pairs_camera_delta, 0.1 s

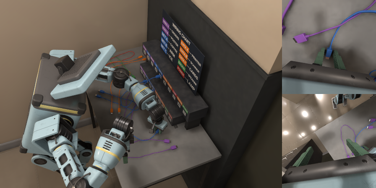R -79 271 1310, -1 67 74, -10 -74 66, 110. L 104 223 1662, 8 59 80, -79 -45 41, 29. Base. Camera 1388, 1 -68 -74

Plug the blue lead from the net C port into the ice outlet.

R: position x=+0 y=+0 z=+0 | L: position x=+0 y=+4 z=+4 | base forward=+0 left=+0 turn_left=+0.0
